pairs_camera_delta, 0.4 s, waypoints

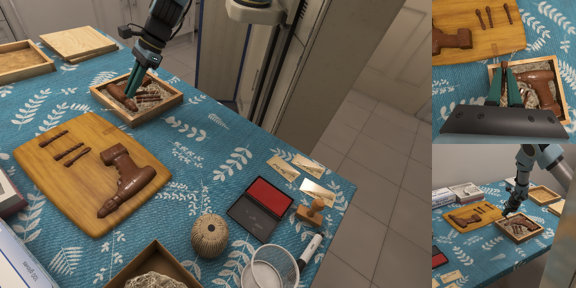R -249 -149 682, -52 77 37, -59 -63 50, 10. Camera 513, 12 -69 -72

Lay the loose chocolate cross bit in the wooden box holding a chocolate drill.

position x=+42 y=-15 z=+45 rotation rx=+0.5 ry=-1.7 rz=-2.4 grip=-2
